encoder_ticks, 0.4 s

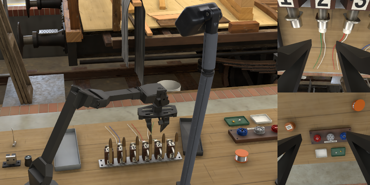R joints 0 -19 90 0 110 -2, 300 -470 323, -3 0 -100, -2 100 0, 66. L joints 60 31 69 -14 73 66, 360 35 106, 26 0 -96, -3 100 -1, 36. Camera -1116 296 981, 90 -12 -43, -13 -99 1
2048,1837,3072,2047,3300,2031,66,2736,2399,2836,1889,2877,2795,36

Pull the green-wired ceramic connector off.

2048,1837,3072,2047,3300,2031,66,2737,2414,2826,1888,2872,2796,36
